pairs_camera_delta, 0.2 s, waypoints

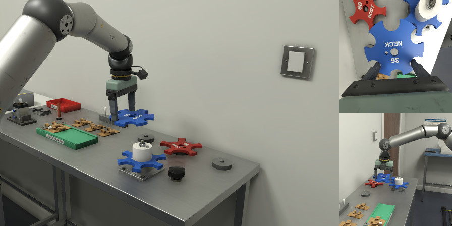R -154 2 1131, 0 94 33, -47 29 -83, 86. Base. Camera 465, 4 -96 -29

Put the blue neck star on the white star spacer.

position x=+13 y=+1 z=-18 rotation rx=-0.5 ry=+15.6 rz=+5.5 grip=-10 | base forward=+0 left=+0 turn_left=+0.0
